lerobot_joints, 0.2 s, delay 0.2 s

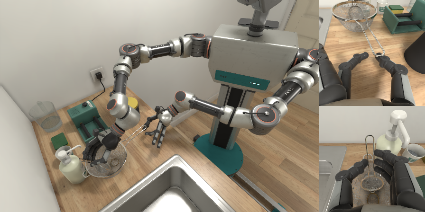R joints 94 50 -103 80 -145 54 -15, 795 -450 120, 79 -35 -50, -38 -92 6, 12, tips 0 -17 145, 23 13 146, 0 12 146, -23 11 146. L joints 73 -18 -88 76 -163 59 -22, 531 -346 69, 67 -57 -47, -65 -76 0, 14, tips 0 17 145, 23 -102 129, 0 -15 147, -23 -103 129. Torso joints 719. Base. Camera 996 -1 769, -63 -36 -68, -45 89 -5
{"right_j1.pos": 94.3, "right_j2.pos": 49.7, "right_j3.pos": -103.0, "right_j4.pos": 79.9, "right_j5.pos": -145.2, "right_j6.pos": 54.0, "right_j7.pos": -14.6, "right_grip.pos": 9, "right_thumb_x.pos": 0.0, "right_thumb_y.pos": -17.2, "right_thumb_z.pos": 144.5, "right_index_x.pos": 23.0, "right_index_y.pos": 13.3, "right_index_z.pos": 145.8, "right_middle_x.pos": 0.0, "right_middle_y.pos": 12.2, "right_middle_z.pos": 145.5, "right_ring_x.pos": -23.0, "right_ring_y.pos": 11.1, "right_ring_z.pos": 146.0, "left_j1.pos": 72.6, "left_j2.pos": -17.6, "left_j3.pos": -88.2, "left_j4.pos": 76.3, "left_j5.pos": -162.6, "left_j6.pos": 59.4, "left_j7.pos": -22.4, "left_grip.pos": 11, "left_thumb_x.pos": 0.0, "left_thumb_y.pos": 16.8, "left_thumb_z.pos": 145.0, "left_index_x.pos": 23.0, "left_index_y.pos": -102.3, "left_index_z.pos": 129.4, "left_middle_x.pos": 0.0, "left_middle_y.pos": -15.3, "left_middle_z.pos": 146.7, "left_ring_x.pos": -23.0, "left_ring_y.pos": -103.0, "left_ring_z.pos": 128.8, "t1.pos": 719.4, "forward.pos": 0.0, "left.pos": 0.0, "turn_left.pos": 0.0}

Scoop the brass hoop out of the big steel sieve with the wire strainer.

{"right_j1.pos": 94.6, "right_j2.pos": 48.1, "right_j3.pos": -103.0, "right_j4.pos": 72.8, "right_j5.pos": -134.1, "right_j6.pos": 50.7, "right_j7.pos": -25.2, "right_grip.pos": 0, "right_thumb_x.pos": 0.0, "right_thumb_y.pos": 10.8, "right_thumb_z.pos": 129.5, "right_index_x.pos": 23.0, "right_index_y.pos": -1.6, "right_index_z.pos": 139.9, "right_middle_x.pos": 0.0, "right_middle_y.pos": -3.8, "right_middle_z.pos": 138.5, "right_ring_x.pos": -23.0, "right_ring_y.pos": -6.0, "right_ring_z.pos": 137.9, "left_j1.pos": 72.6, "left_j2.pos": -17.6, "left_j3.pos": -88.2, "left_j4.pos": 76.4, "left_j5.pos": -162.6, "left_j6.pos": 59.5, "left_j7.pos": -22.4, "left_grip.pos": 11, "left_thumb_x.pos": 0.0, "left_thumb_y.pos": 16.9, "left_thumb_z.pos": 145.1, "left_index_x.pos": 23.0, "left_index_y.pos": -102.8, "left_index_z.pos": 129.4, "left_middle_x.pos": 0.0, "left_middle_y.pos": -15.7, "left_middle_z.pos": 146.7, "left_ring_x.pos": -23.0, "left_ring_y.pos": -102.9, "left_ring_z.pos": 128.9, "t1.pos": 719.3, "forward.pos": -0.1, "left.pos": -0.1, "turn_left.pos": 0.0}
